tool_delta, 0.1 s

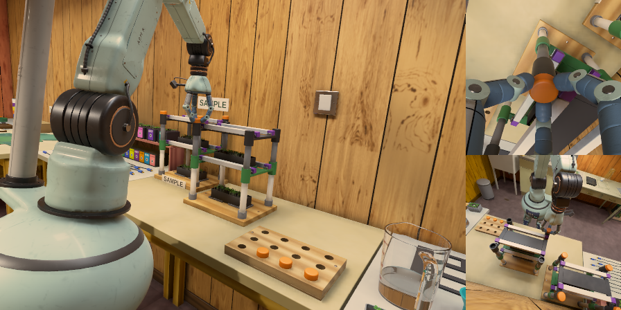R -124 80 1036, 1 100 1, 63 -1 78, 23, tips 0 -19 145, 16 10 144, -17 10 144. Base. Camera 401, 1 19 98, 100 -8 0

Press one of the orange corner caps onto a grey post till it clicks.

R500500517501500500485t500526485i469481477m531482477 B500500500
